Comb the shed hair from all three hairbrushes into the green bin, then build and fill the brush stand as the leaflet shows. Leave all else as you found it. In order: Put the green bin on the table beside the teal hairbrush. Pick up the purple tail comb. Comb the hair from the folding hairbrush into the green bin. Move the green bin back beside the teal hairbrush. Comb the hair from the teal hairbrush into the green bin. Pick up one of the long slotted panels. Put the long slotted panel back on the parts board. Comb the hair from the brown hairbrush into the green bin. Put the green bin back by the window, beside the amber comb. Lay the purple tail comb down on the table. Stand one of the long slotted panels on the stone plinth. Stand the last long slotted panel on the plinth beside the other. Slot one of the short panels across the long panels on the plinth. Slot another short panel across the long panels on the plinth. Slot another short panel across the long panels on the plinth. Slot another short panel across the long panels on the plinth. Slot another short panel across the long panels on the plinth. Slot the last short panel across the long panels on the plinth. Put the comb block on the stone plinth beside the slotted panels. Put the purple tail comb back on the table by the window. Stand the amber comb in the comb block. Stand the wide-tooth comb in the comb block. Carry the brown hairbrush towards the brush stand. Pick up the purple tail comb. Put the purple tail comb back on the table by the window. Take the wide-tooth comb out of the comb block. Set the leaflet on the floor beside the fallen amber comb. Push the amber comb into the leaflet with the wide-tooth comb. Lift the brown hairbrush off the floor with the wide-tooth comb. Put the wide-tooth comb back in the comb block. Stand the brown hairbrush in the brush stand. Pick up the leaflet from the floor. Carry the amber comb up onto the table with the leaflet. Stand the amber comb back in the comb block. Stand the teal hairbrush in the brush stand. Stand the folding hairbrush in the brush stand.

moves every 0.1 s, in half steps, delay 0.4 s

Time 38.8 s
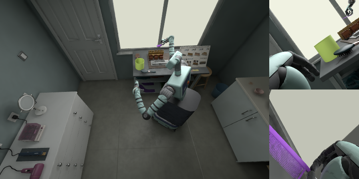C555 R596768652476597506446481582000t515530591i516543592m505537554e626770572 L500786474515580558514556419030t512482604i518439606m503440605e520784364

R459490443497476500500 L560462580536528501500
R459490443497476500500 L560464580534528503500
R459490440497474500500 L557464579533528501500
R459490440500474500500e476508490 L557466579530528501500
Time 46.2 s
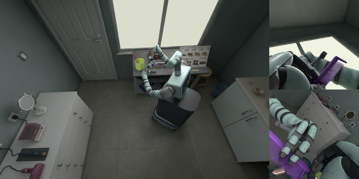C555 R543769552496599490419491442000t515530591i517543592m506536557e610781562 L553767544568514572494599486001t513470605i518457606m503457606e539799442

Lt501489497i499508497m500505498
hold
hold
hold
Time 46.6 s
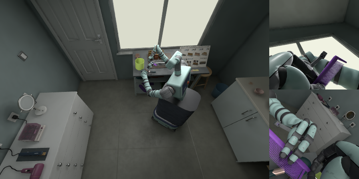C555 R543769552496599490419491442000t515530591i517543592m506536557e610781562 L553767544568514572494599486000t513469604i518458605m504457605e539799442

Rt501502499i500499499
Rt500501500i500499500
Rt500499500i500501500
Rt500498500i500502500
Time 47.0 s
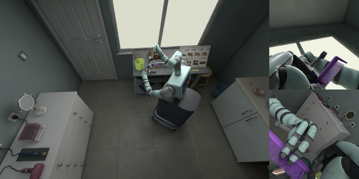C555 R543769552496599490419491442000t515530591i517543592m506536557e610781562 L553767544568514572494599486000t513469605i518459605m504458605e539799442

Rt500497500i500503500
Rt500494500i499508500m500500502
Rt499490501i498513500m500500504
Rt499492501m500500504
Rt500497500m500500503
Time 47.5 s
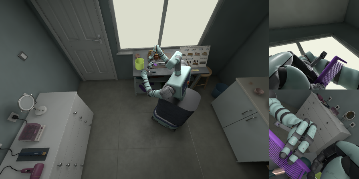C555 R543769552496599490419491442000t515529591i516544592m506536557e610781562 L553767544568514572494599486000t513470605i518459605m504458605e539799442

Rm500500502
Rt500501499 Lt501488496i499506498
hold
hold
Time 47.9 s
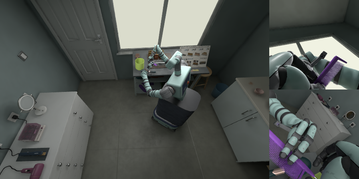C555 R543769552496599490419491442014t514520592i515557592m506536560e610781562 L553767544568514572494599486000t513470605i518459605m504458605e539799442

hold
R500494497
R502488499
R502478499
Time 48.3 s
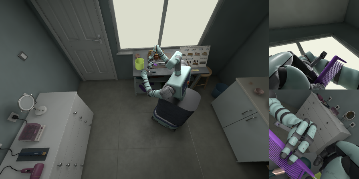C555 R543769552496599490419491442014t514521591i514558592m506536562e610781562 L553767544568514572494599486000t513469605i517459605m504458605e539799442

R503464500
R504452502
R504446502e487462517
R501450502
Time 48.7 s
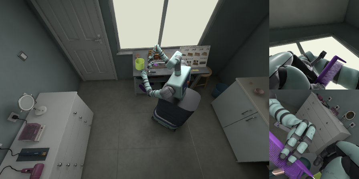C555 R543768553496599490419491442014t514521591i514558592m506536562e610780563 L553767544568514572494599486000t513469605i517459605m504458605e539799442

R501462502 Lm500503499
R502474499
hold
hold
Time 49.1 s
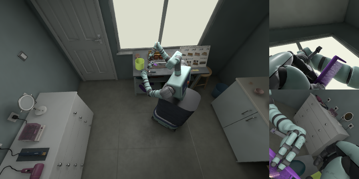C555 R544758553496599490419491442014t514521591i514558592m506536562e609772567 L553767544568514572494599486000t513469605i517459605m504458605e539799442

hold
R502488506500506500500 L493492487498498501500
R505476516499512498500 L484488477497496502500
R507462530495522496500 L472480461495492504500
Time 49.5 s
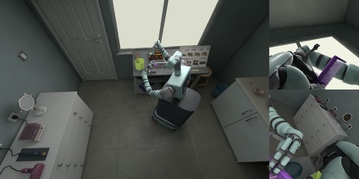C555 R544754554496599490419491442014t514521591i514558592m506536562e609768569 L553767544568514572494599486000t513469605i517459605m503458606e539799442

R508450541493532493500 L460474445495488504500
R509438553490540493500e510448517 L449468433494484505500
R510430562490546493500e510440517 L442464426492484506500
R511426563490548493500e512434516 L441462424490484507500
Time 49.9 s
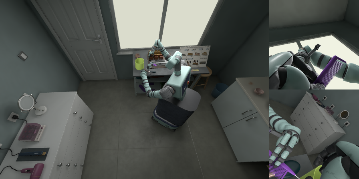C555 R544751557496599489415491448014t514521591i514558592m506536562e610766570 L551766541566517573494598484000t513469605i517459605m503458606e537800440

R512426565490548493500e509430513 L441464425491482504500
R512426565490548493500e509428509 L441464422492482506500
R514426564490548493500e505428504 L441464422492484506500
R513426562491548491500e496426498 L441462425492484506500
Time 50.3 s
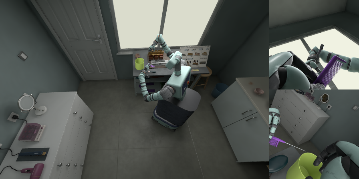C555 R546738569498598482403494477014t514521591i514558592m506536562e613754574 L539759526556524579492597476000t513469605i517459605m503458606e527801425

R511428563491546491500 L442464426492484506500
R511434556491542491500 L446468433491486504500e470454428
R510444547493538493500 L455472444494488505500e477458438
R507458534495528496500 L468478459495490504500e490472458
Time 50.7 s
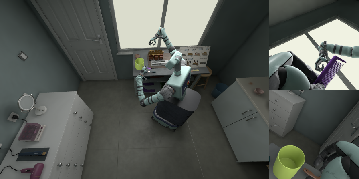C555 R549722584496596474401500513014t514521591i514558592m506536562e616738576 L525752510543532584491594468000t513469605i517459605m503458606e515795406

R505472521499518498500 L481484474497494502500
R504486509 L492490489
hold
L502498499
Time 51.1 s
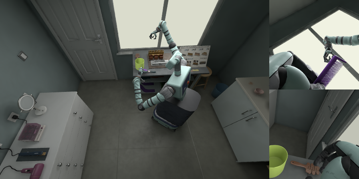C555 R550709596494594468409508541014t514521591i514558592m506536562e614722574 L513746497533539586492592461000t513469605i517459605m503458606e508785389

R500496497
hold
hold
hold
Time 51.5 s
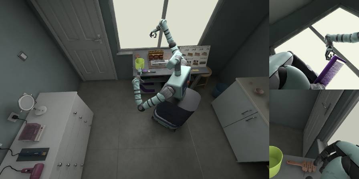C555 R551707598492594468412508546014t514521591i514558592m506536562e613719573 L511745494531540586492591460000t513469605i517459605m503458606e508783386

hold
hold
R505496496
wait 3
Rt500500501i499501502m500500501
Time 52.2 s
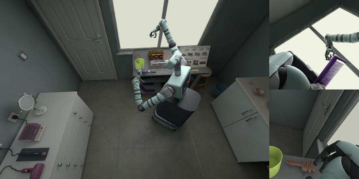C555 R551707598492594468412508546014t514521591i514558592m506536562e613718573 L511745494531540586492591460000t513469605i517459605m503458606e508783386

Rt501495507i499507508m499501510
Rt500484513i501519513m498508527
Rt502474511i502524510m498532539
Rt500474505i503520504m499550531
Rt498484500i503510500m500538516
Ri503506499m501523502
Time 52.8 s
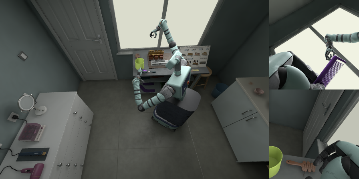C555 R551707598492594468412508546016t514520593i514560595m505536565e613718573 L511745494531540586492591460000t513469605i517459605m503458606e508783386

Rt498497500m500511500
hold
Lt500488496i500506498m500504498
hold
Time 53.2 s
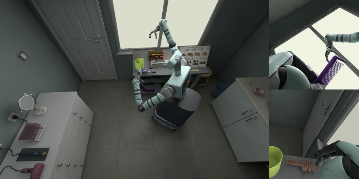C555 R551707598492594468412508546078t514492604i516586605m503579606e613718573 L511745494531540586492591460000t513469605i517459605m503458606e508783386

B497498498
B490491491
R508496497 B480483481
B469475471
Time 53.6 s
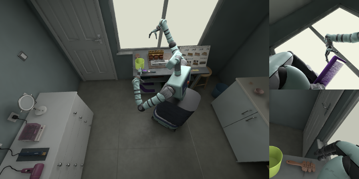C555 R551707598492594468412508546081t512489603i518589604m503589606e613718573 L511745494531540586492591460000t512469605i517459605m503458606e508783386

B461468464
B456464459
B454463457
B455464458
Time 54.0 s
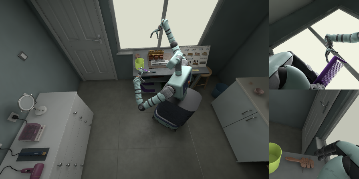C555 R559707600492595469413509549081t512489603i518589604m503589606e624718574 L517746498534540585491592461000t512469605i517459605m503458606e512783390

B459467461
B465472467
B474479476
B484487486
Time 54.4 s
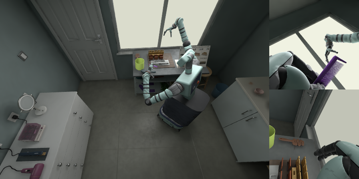C555 R606707609487594470419508559081t512489603i518589604m503589606e664718575 L552745512543540581486591462000t512469605i517459605m503458606e531783405

B494493493
B497489492
B494478485
B489466477
